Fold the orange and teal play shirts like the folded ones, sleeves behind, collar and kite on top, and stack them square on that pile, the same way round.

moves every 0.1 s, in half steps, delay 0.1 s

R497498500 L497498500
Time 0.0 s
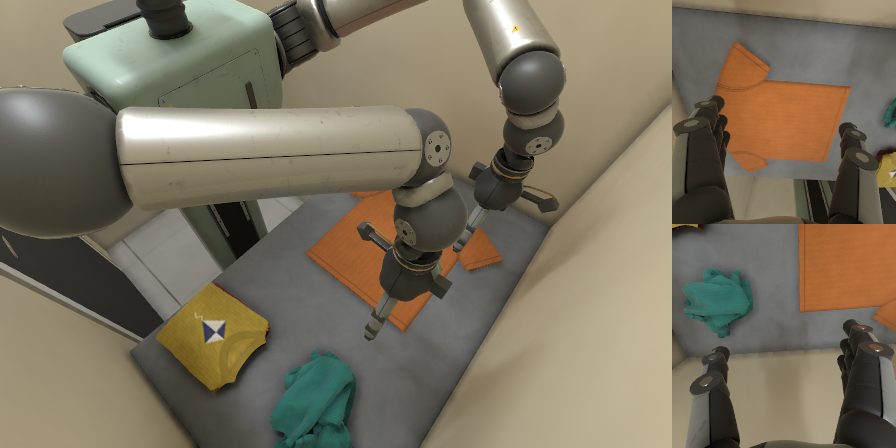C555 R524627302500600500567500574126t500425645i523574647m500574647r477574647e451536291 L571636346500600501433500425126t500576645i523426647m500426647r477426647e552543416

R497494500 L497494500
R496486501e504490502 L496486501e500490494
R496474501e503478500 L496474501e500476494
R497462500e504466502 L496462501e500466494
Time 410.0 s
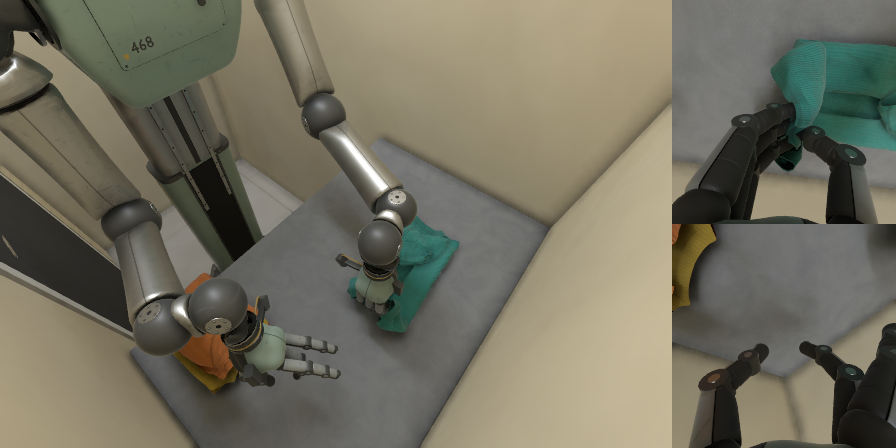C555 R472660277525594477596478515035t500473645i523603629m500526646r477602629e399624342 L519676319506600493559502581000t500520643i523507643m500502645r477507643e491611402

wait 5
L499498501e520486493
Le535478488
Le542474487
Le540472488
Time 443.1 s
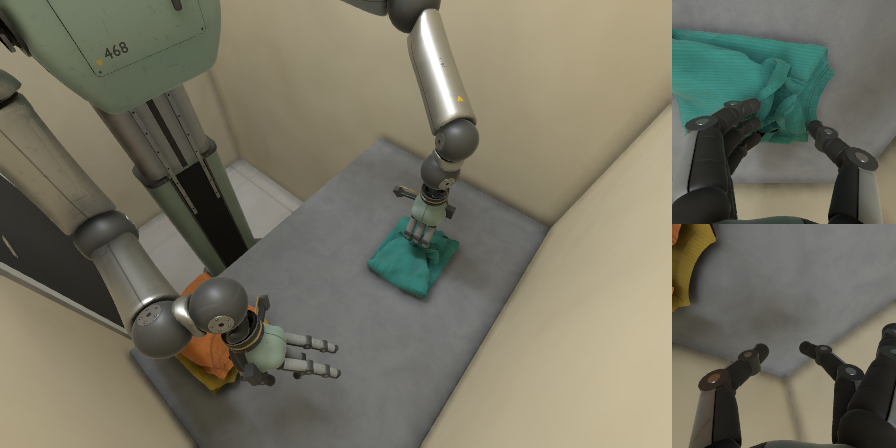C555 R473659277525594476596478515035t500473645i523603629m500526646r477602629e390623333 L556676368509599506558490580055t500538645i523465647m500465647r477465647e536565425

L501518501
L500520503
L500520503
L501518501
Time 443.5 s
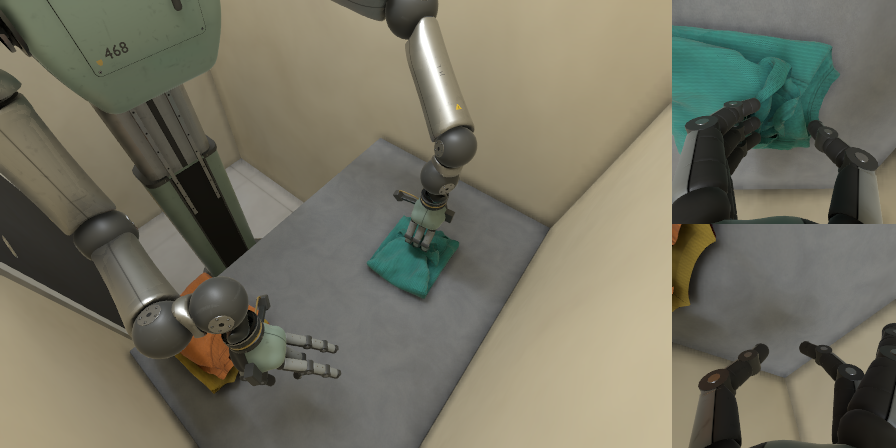C555 R473659277525594476596478515035t500473645i523603629m500526646r477602629e390623333 L556680369509599506558490580055t500538645i523465647m500465647r477465647e535567424

L501514501
L500514503500498500500
hold
hold
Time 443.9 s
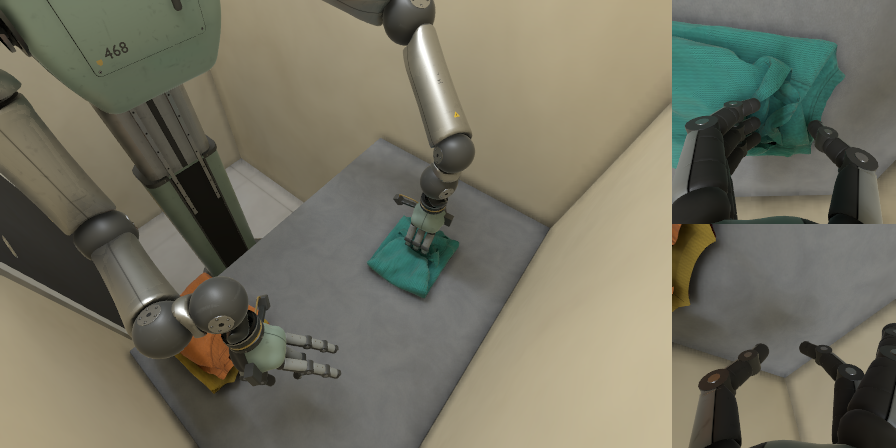C555 R473659277525594476596478515035t500473645i523603629m500526646r477602629e390623333 L557684369509599506558490581055t500538645i523465647m500465647r477465647e534569423

hold
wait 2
L499500501
hold
L497500500
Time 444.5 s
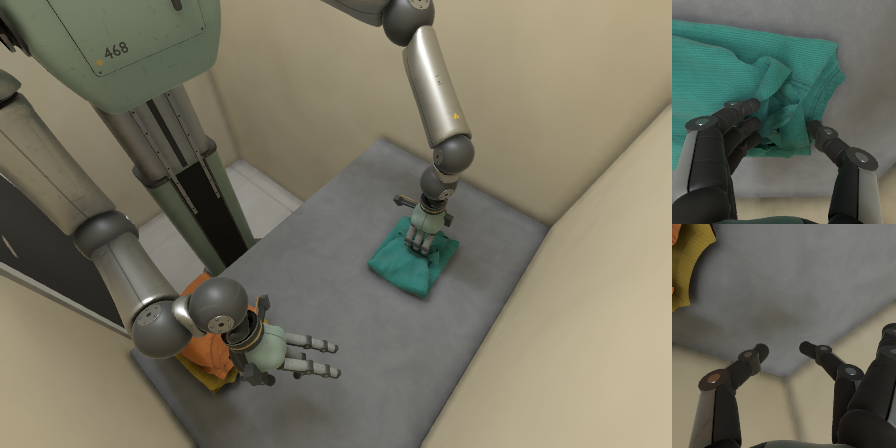C555 R473659277525594476596478515035t500473645i523603629m500526646r477602629e390623333 L557685369509599506558490581055t500538645i523465647m500465647r477465647e534570423

L497500500
hold
L499500501
L499502501
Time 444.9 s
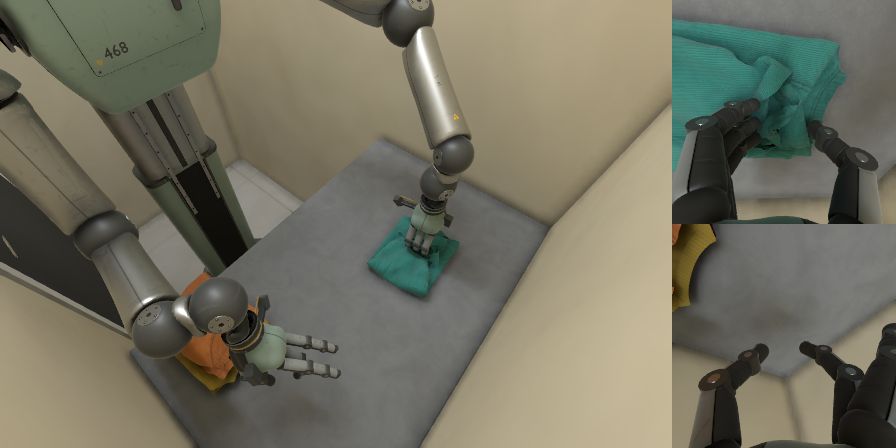C555 R473659277525594476596478515035t500473645i523603629m500526646r477602629e390623333 L557685369509599506558490581055t500538645i523465647m500465646r477465647e534570423

hold
Lm500499500
Lr500499499
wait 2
L500498506
L502498509
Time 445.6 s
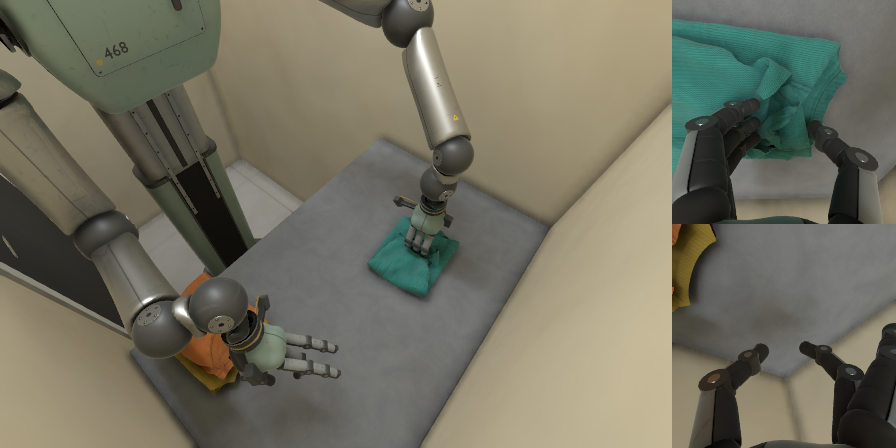C555 R473659277525594476596478515035t500473645i523603629m500526646r477602629e390623333 L557685369509599506558490581055t500538645i523465647m500465646r477464646e533570422

L505500512
L506500513
L508500515501502499500
L508500515
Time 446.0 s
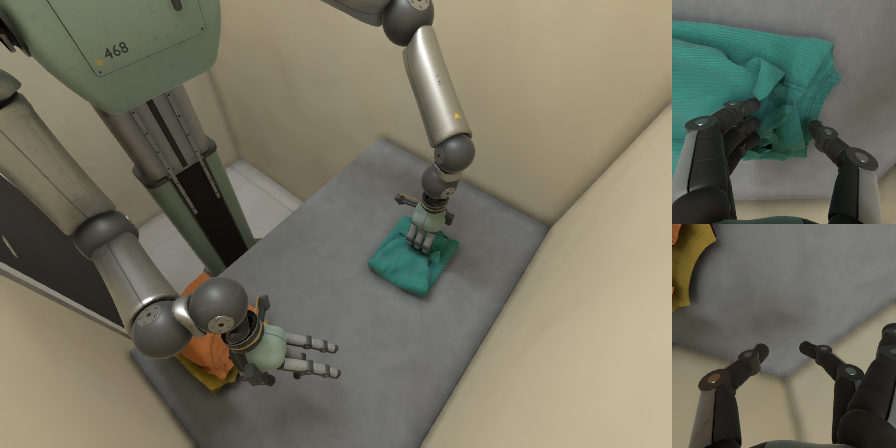C555 R473659277525594476596478515035t500473645i523603629m500526646r477602629e390623333 L559686371509599506558490581056t500538645i523464647m500464646r477464646e534570424

L509500516
L509498516
L509498516
L509500516
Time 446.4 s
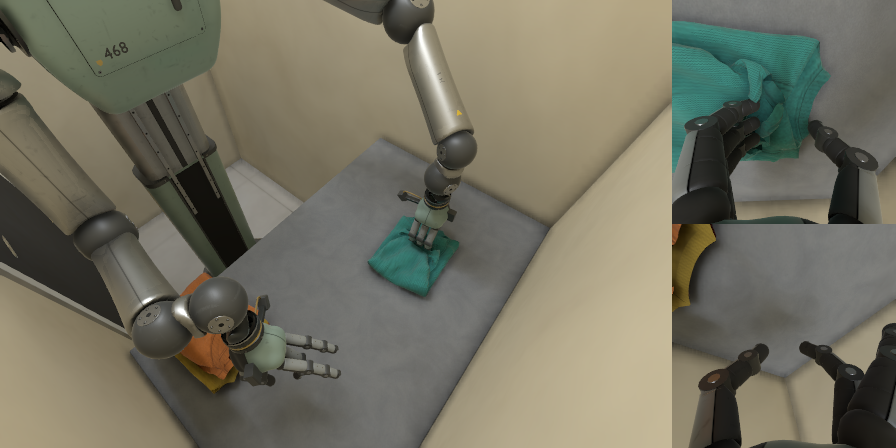C555 R473659277525594476596478515035t500473645i523603629m500526646r477602629e390623333 L561686374509599507559489580056t500538645i523464647m500464646r477464646e534570426

L510500518
L509498516
L509498513
L509498513
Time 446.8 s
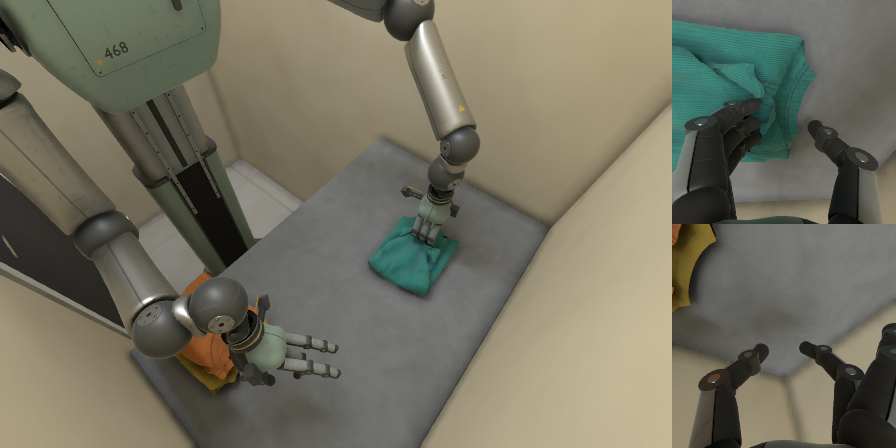C555 R473659277525594476596478515035t500473645i523603629m500526646r477602629e390623333 L563686378509599507558489580056t500538645i523464647m500464646r477464646e535569428

L508498515
L506498513
L505498512
L504498510
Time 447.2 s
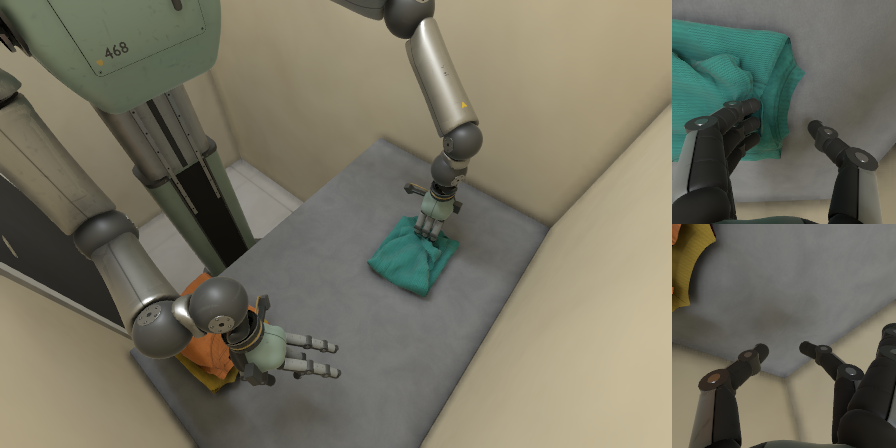C555 R473659277525594476596478515035t500473645i523603629m500526646r477602629e390623333 L566686380509599507559489580056t500538645i523464647m500464646r477464646e535569430

L503498506
hold
L497498500
hold
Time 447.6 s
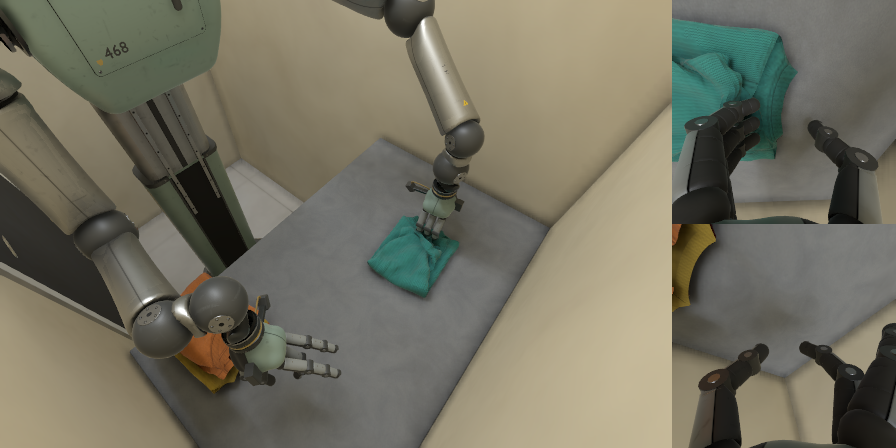C555 R473659277525594476596478515035t500473645i523603629m500526646r477602629e390623333 L567686382509599507559489580056t500538645i523464647m500464646r477464646e535569431

hold
L498484504
L500472508
L502464509
L501460507497500500500
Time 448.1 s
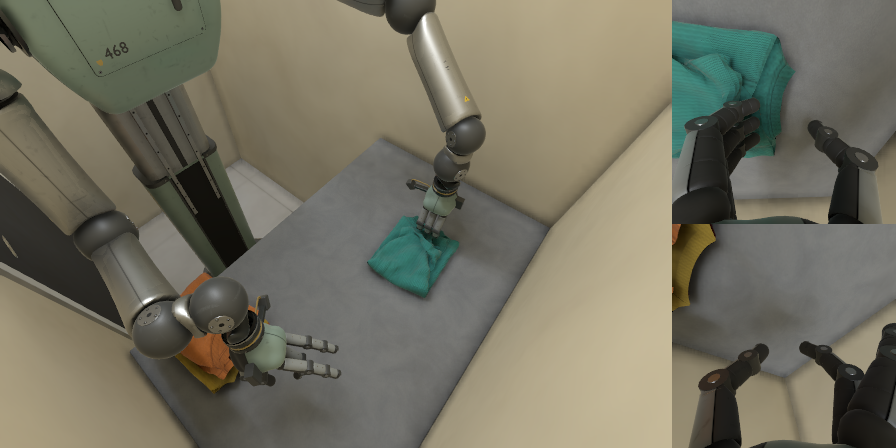C555 R473659277525594476596478515035t500473645i523603629m500526646r477602629e390623333 L567684382509599507559489580056t500538645i523464647m500464646r477464646e536567432

L496458501494500500500
L492458497492500500500
L491456490489500499500
L487458485489500499500
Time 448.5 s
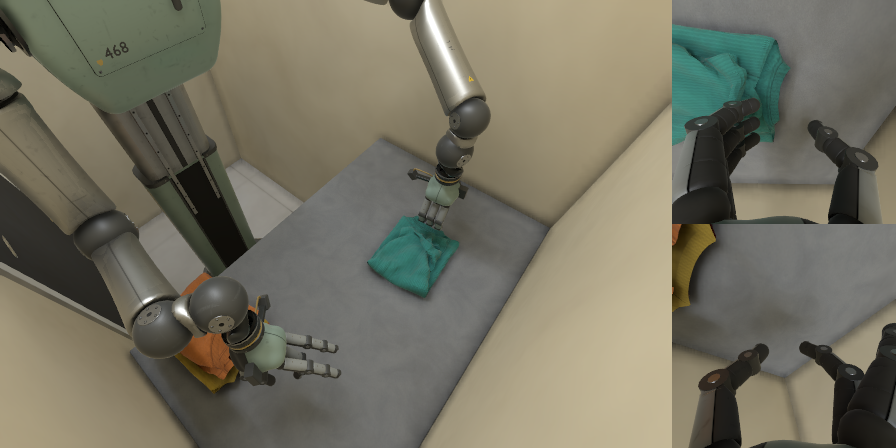C555 R473659278525594476596478515035t500473645i523603629m500526646r477602629e390623333 L567675383510599503559492581056t500538645i523464647m500464646r477464646e537563439

L480462480490500498500e505480514
L479466476490500498500
L480470475492500500500
L481476479494500500500
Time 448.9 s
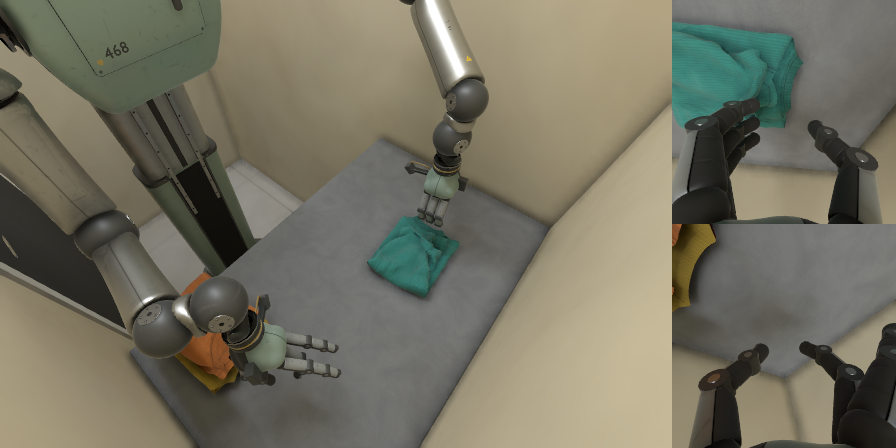C555 R473659278525594476596478515035t500473645i523603629m500526646r477602629e391623333 L564667378511599495558498581056t500538645i523464647m500464646r477464646e538559444

L487484485496500498500
hold
hold
hold
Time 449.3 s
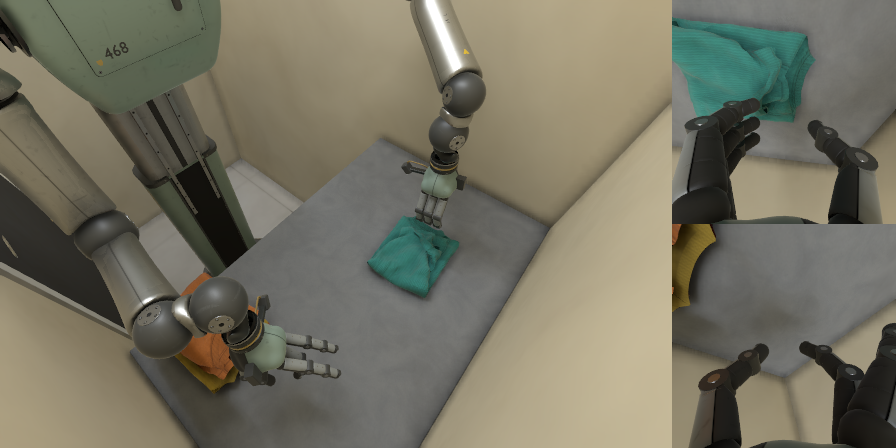C555 R473659277525594476596478515035t500473645i523603629m500526646r477602629e391623333 L562664375512599492558500581056t500538645i523464647m500464646r477464646e538558445

hold
L500506492503500500500
L505516482506500500500
L507524475507500502500
L509528474508500500500
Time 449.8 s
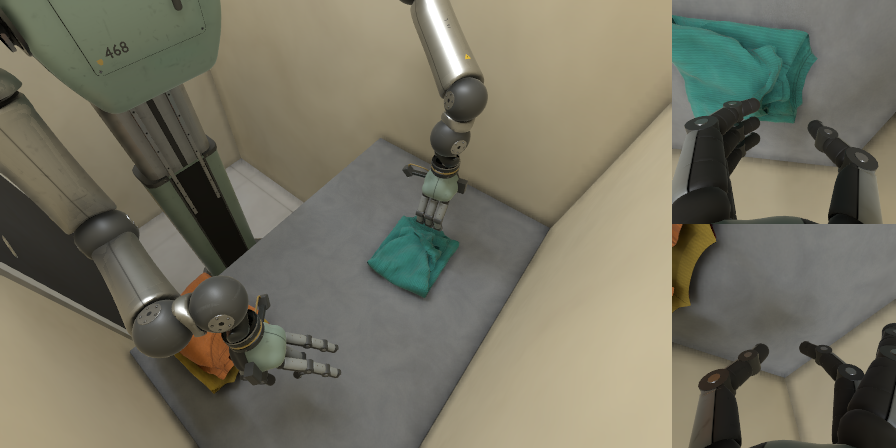C555 R473659278525594476596478515035t500473645i523603629m500526646r477602629e391623333 L562666373511599494558499581056t500538645i523464647m500464646r477464646e538559441

L506530476508500500500
L504534480510500502500
L503536489510500502500
L502536490508500500500
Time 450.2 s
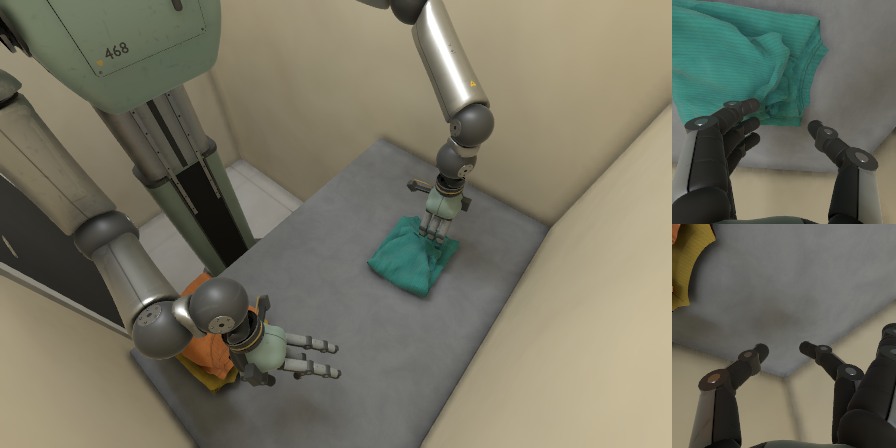C555 R473659277525594476596478515035t500473645i523603629m500526646r477602629e391623333 L564673368510600500558494581056t500538645i523464647m500464646r477464646e537563429

L500534494
L499534499
L499532501
L500528500
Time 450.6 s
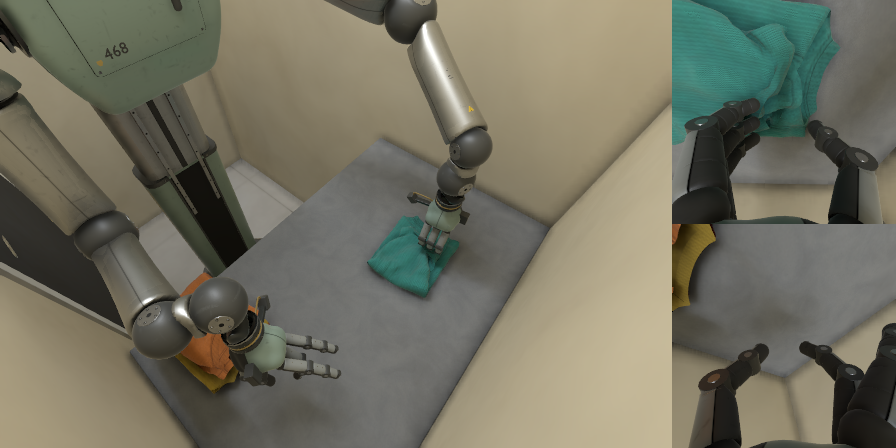C555 R473659277525594476596478515035t500473645i523603629m500526646r477602629e391623333 L565682367509600504558491581056t500538645i523464647m500464646r477464646e534568421

L499516501
L497502500
hold
hold
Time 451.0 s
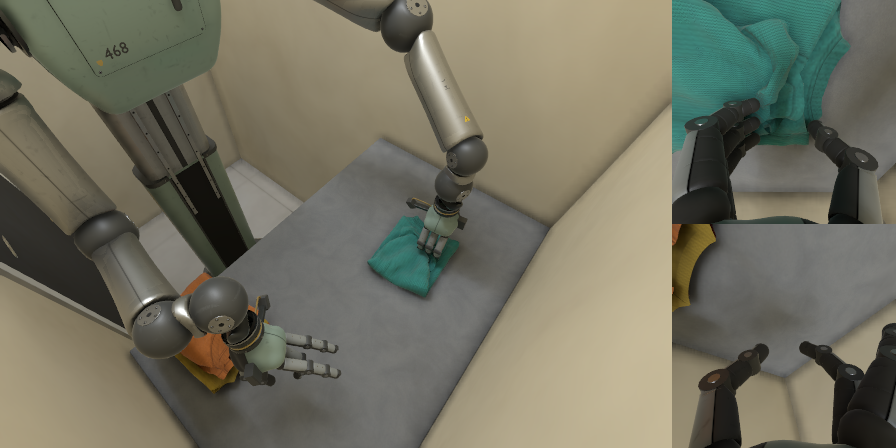C555 R473659277525594476596478515035t500473645i523603629m500526646r477602629e391623333 L565686367509600504558491581056t500538645i523464647m500464646r477464646e533571419

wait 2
L503498503
L507500505
L509500508
L511500509
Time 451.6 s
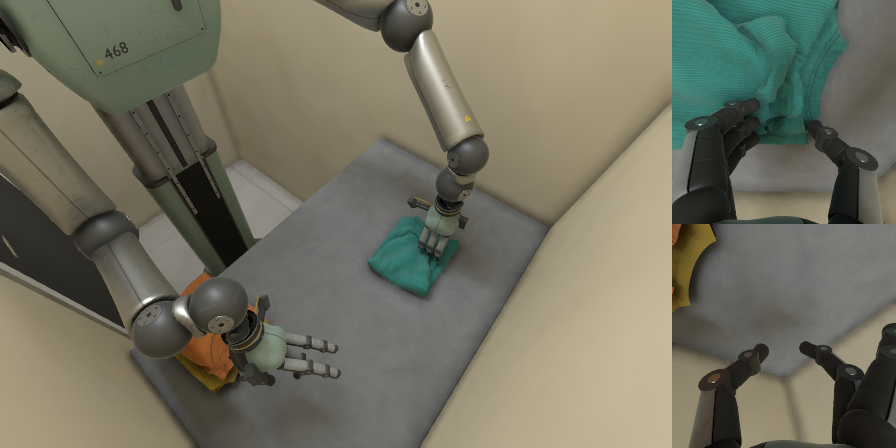C555 R473659277525594476596478515035t500473645i523603629m500526646r477602629e391623333 L566686367509600504558492581056t500538645i523464647m500464646r477464646e533571419

L512500511
L514500509
L515500511
L514498509
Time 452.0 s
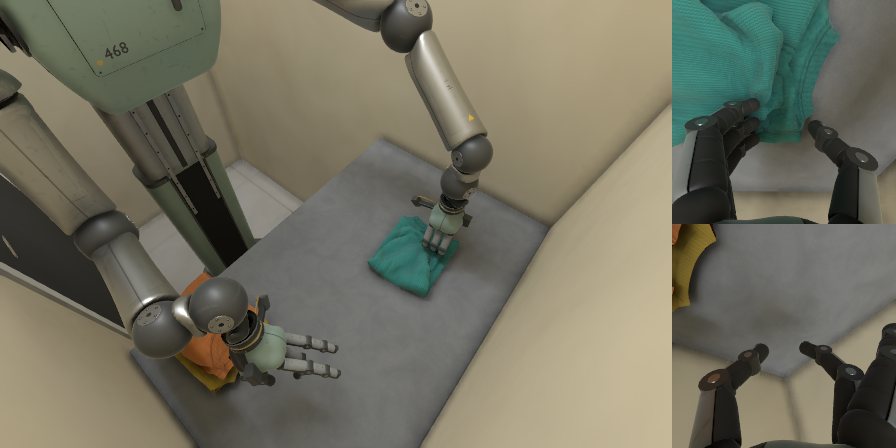C555 R473659277525594476596478515035t500473645i523603629m500526646r477602629e391623333 L569686369509600504558492581056t500538645i523464647m500464646r477464646e532571419

L515498511
L514498509
L512498508
L512498508
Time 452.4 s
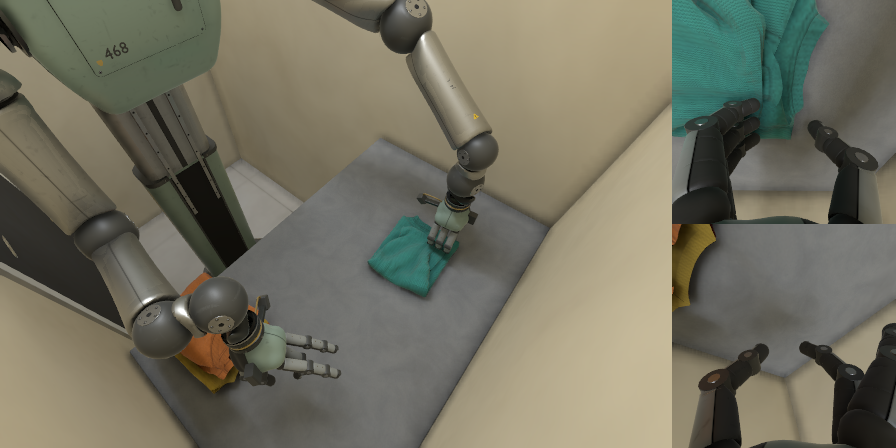C555 R473659277525594476596478515035t500473645i523603629m500526646r477602629e391623333 L573687371509600504558492581056t500538645i523464647m500464646r477464646e532571419

L509498508
L508498506
hold
hold
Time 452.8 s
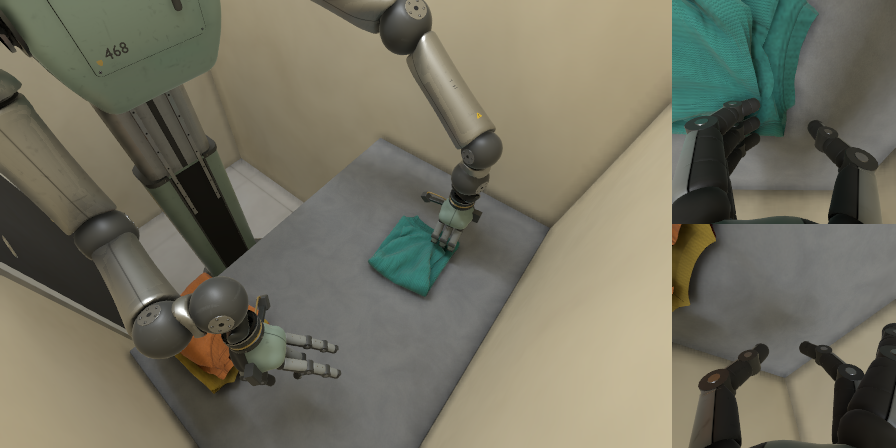C555 R473659277525594476596478515035t500473645i523603629m500526646r477602629e391623333 L576687373509600504558492581056t500538645i523464647m500464646r477464646e532571418

hold
hold
L498484504
L500470506
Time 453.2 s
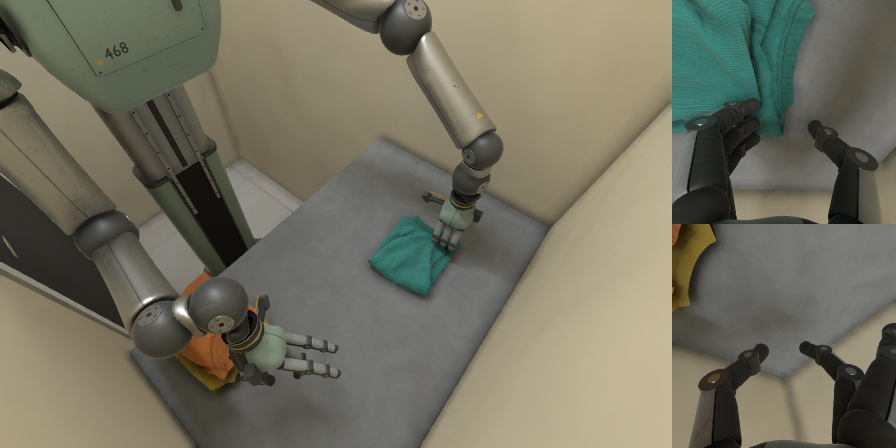C555 R473659277525594476596478515035t500473645i523603629m500526646r477602629e391623333 L576687373509600504558491581056t500538645i523464647m500464646r477464646e532571418

L500462506
L497462505
L493460504497500497500
L489460502496498496500e514472531
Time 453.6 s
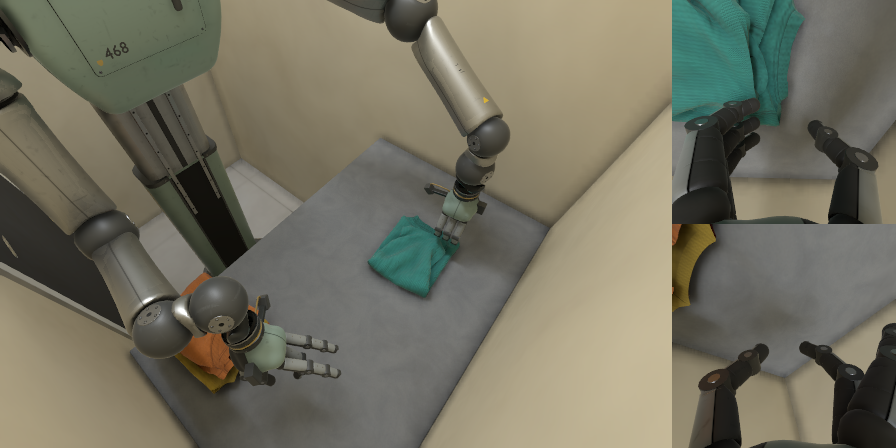C555 R473659277525594476596478515035t500473645i523603629m500526646r477602629e391623333 L577679374510599504558491581056t500538645i523464647m500464646r477464646e535567422

L480460502495498497500
L472462501493498495500
L463466501493496495500
L459468499495496497500
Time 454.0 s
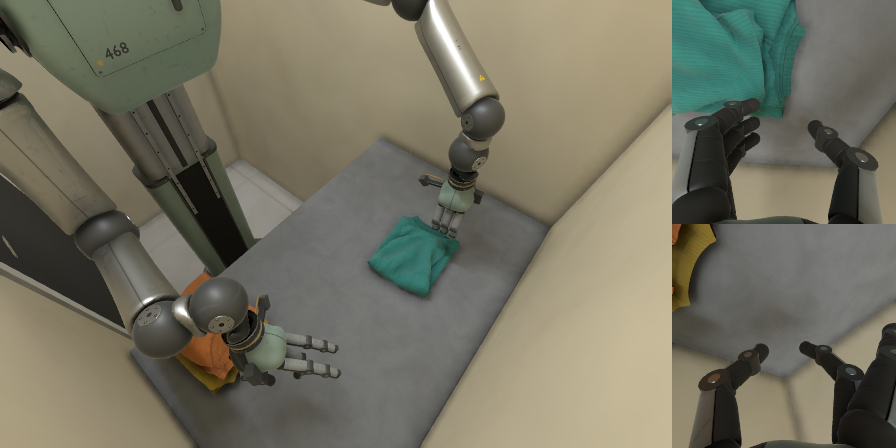C555 R473659277525594476596478515035t500473645i523603629m500526646r477602629e391623333 L572671374513599499557493582056t500538645i523464647m500464646r477464646e538562432

L458472498495498497500
L455476497495498497500
L453480496495498497500
L458484495
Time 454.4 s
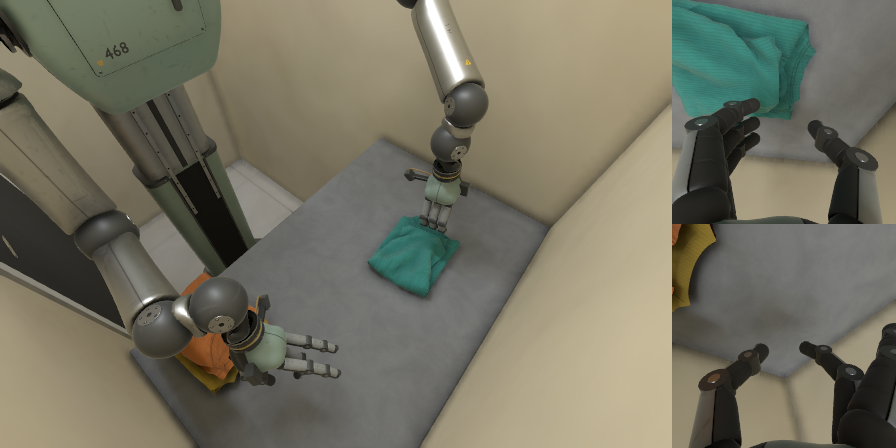C555 R473659277525594476596478515035t500473645i523603629m500526646r477602629e391623333 L563666373516599495555495583056t500538645i523464647m500464646r477464646e538559440

L475490499499500499500
hold
hold
hold
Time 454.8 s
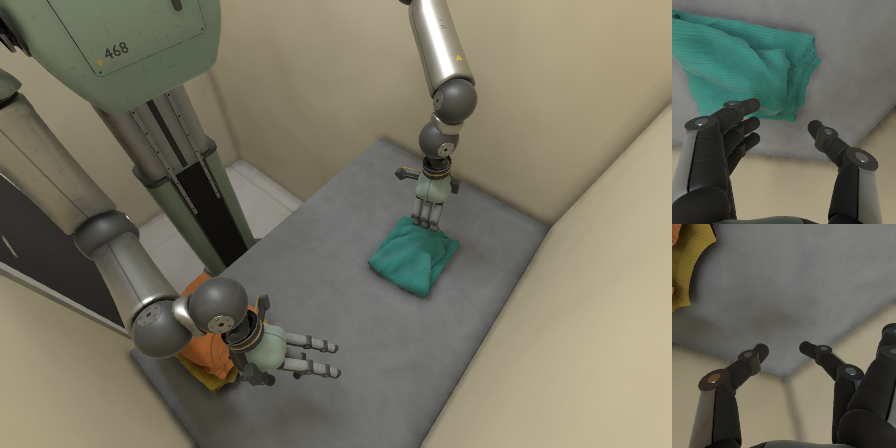C555 R473659277525594476596478515035t500473645i523603629m500526646r477602629e391623333 L559664373517598494555496584056t500538645i523464647m500464646r477464646e538559442

L499494493493494498500
L501488486488488495500
L501486483483486493500
L501484480481484493500
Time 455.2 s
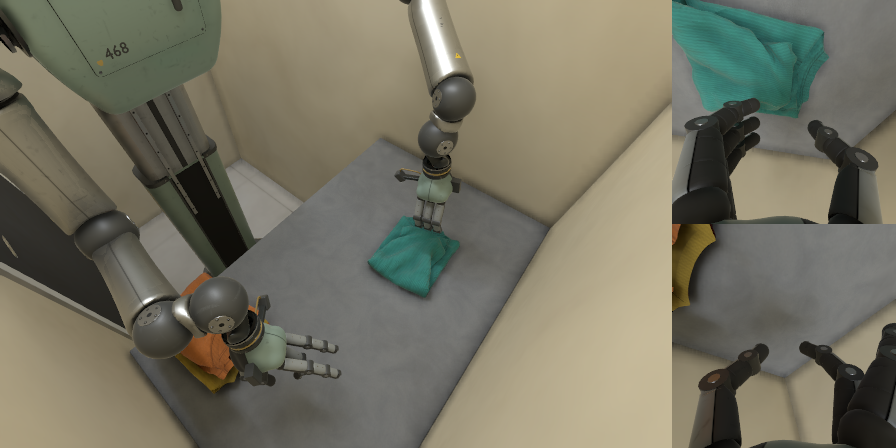C555 R473659277525594476596478515035t500473645i523603629m500526646r477602629e391623333 L560663370519598489550500587056t500538645i523464647m500464646r477464646e538559444

L503484476481482493500
L504482475479480492500
L503480473476480492500
L503480473476480492500
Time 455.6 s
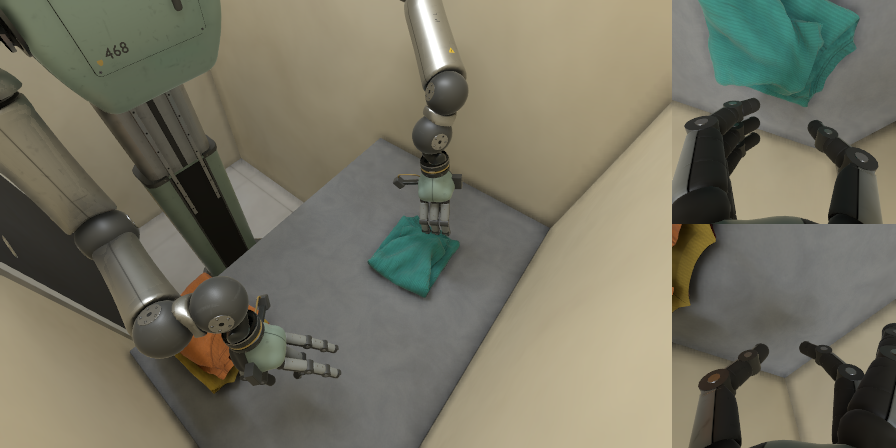C555 R473659278525594476596478515035t500473645i523603629m500526646r477602629e391623333 L561660365527594478537511592056t500538645i523464647m500464646r477464646e538560448

L503482473476480492500
L502480472476480492500
L503482473476478492500e498504507
L504482472475478490500
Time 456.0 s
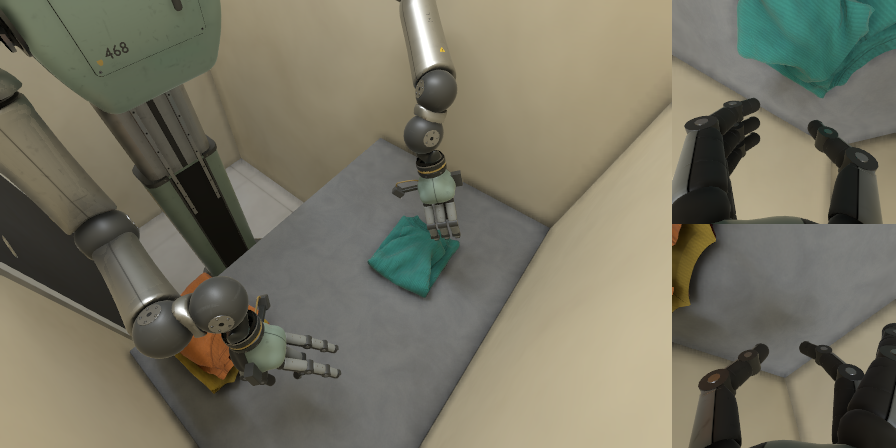C555 R473659278525594476596478515035t500473645i523603629m500526646r477602629e391623333 L562656358537587467524525594056t500538645i523464647m500464646r477464646e537561452

L504482472478480490500
L501482475479482492500
L501484477479482492500
L501484477479482492500
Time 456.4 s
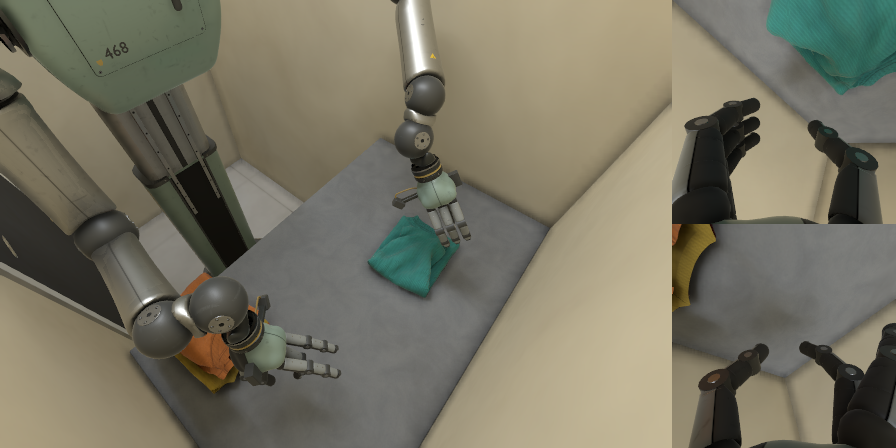C555 R473659277525594476596478515035t500473645i523603629m500526646r477602629e391623333 L564652352548578460512540591056t500538645i523464647m500464646r477464646e536563453

L500486479483486493500
L501488483486488494500
L499492490492492497500
hold
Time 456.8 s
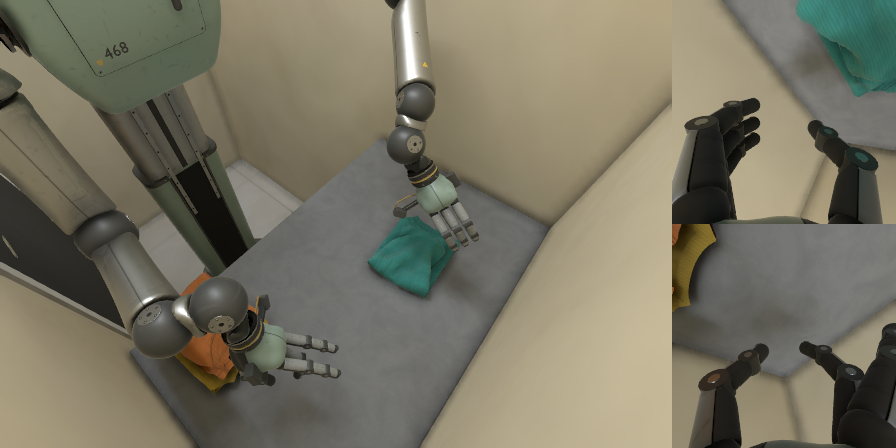C555 R473659277525594476596478515035t500473645i523603629m500526646r477602629e391623333 L565650348556571457504550587056t500538645i523464647m500464646r477464646e536566453

L497498500499500499500
hold
hold
hold
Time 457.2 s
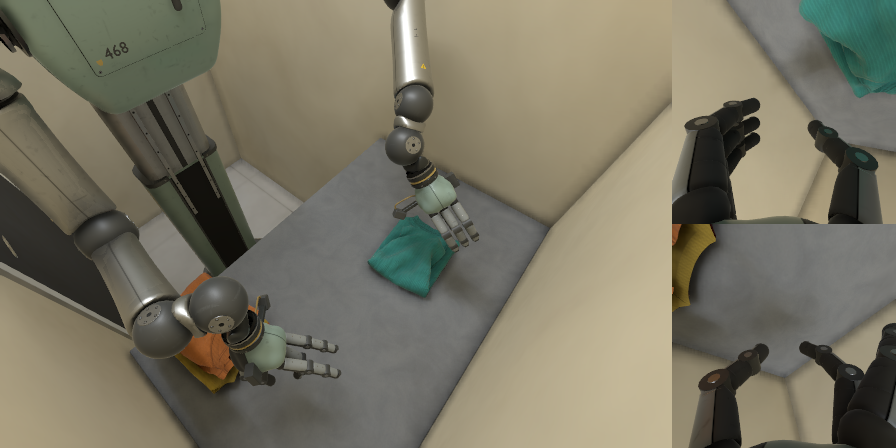C555 R473659277525594476596478515035t500473645i523603629m500526646r477602629e391623333 L565650348556570457504550586056t500538645i523464647m500464646r477464646e535566452

Le493518504
L499496499e484538515
Le476550519
Le473552518
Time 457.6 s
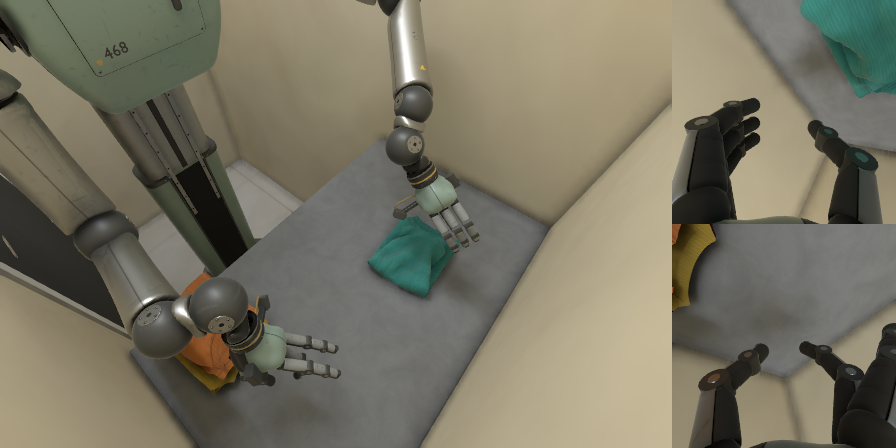C555 R473659277525594476596478515035t500473645i523603629m500526646r477602629e390623333 L565650348556571456504550586056t500538645i523464647m500464646r477464646e534570454

Le472552517
Le471552513
Le470550511
Le465554509
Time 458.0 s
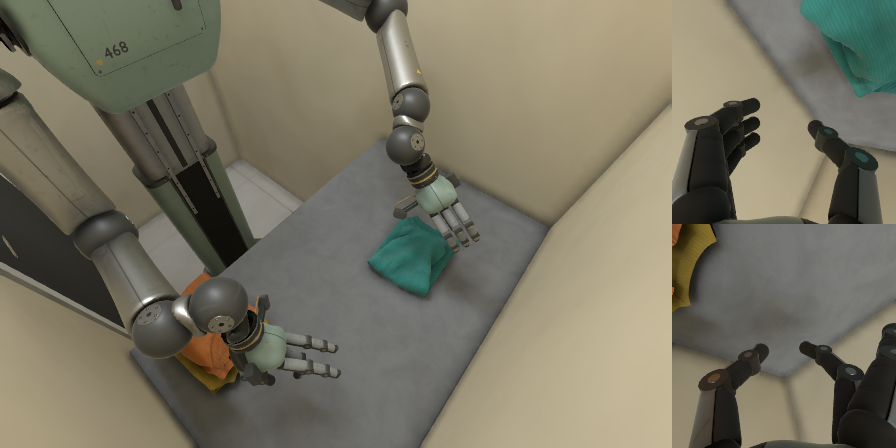C555 R473660278525594476596478515035t500473645i523603629m500526646r477602629e390623333 L565650348556571457504550586056t500538645i523464647m500464646r477464646e528581458

Le460556506
Le457556503
Le455554500
Le452556497
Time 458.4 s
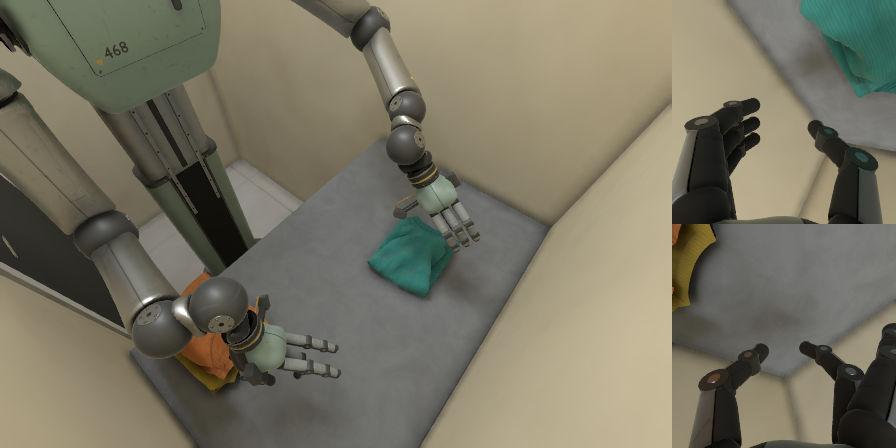C555 R473659278525594476596478515035t500473645i523603629m500526646r477602629e391623333 L565650348556571456504550586056t500538645i523464647m500464646r477464646e519592460

Le449556492
Le445554487
Le441552483
Le442550480
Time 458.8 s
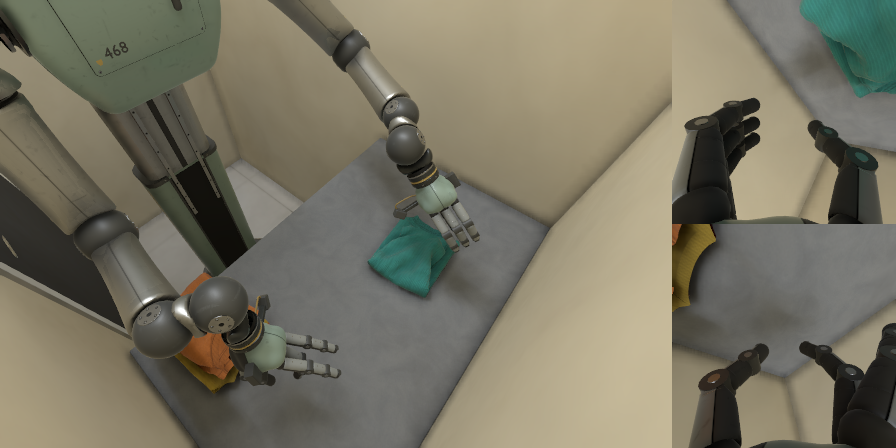C555 R473659277525594476596478515035t500473645i523603629m500526646r477602629e391623333 L565650348556571456504550586056t500538645i523464647m500464646r477464646e508604459

Le439548474
Le438546470
Le437540465
Le437536460
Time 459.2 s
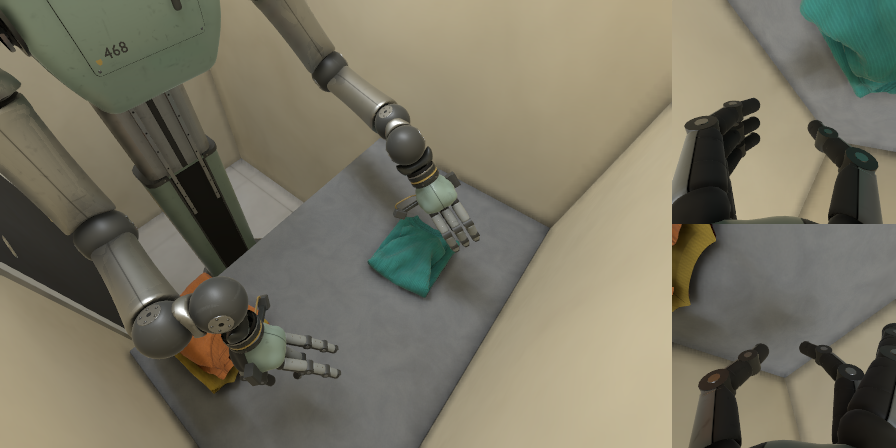C555 R473659277525594476596478515035t500473645i523603629m500526646r477602629e391623333 L565650348556571456504550586056t500538645i523464647m500464646r477464646e495615455

Le444530461
L499498501
hold
hold
